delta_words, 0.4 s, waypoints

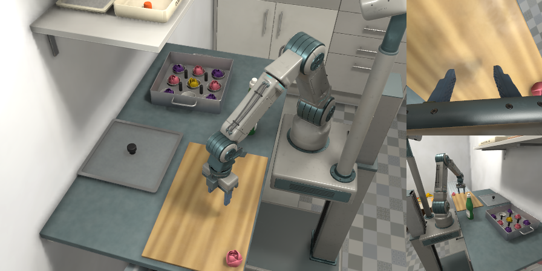R 47 1047 785, -1 100 0, 70 1 -72, 60. Base. Camera 2118, 0 70 71, 100 0 0

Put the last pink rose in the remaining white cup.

R right 33 down 13 near 146 tipaway 0
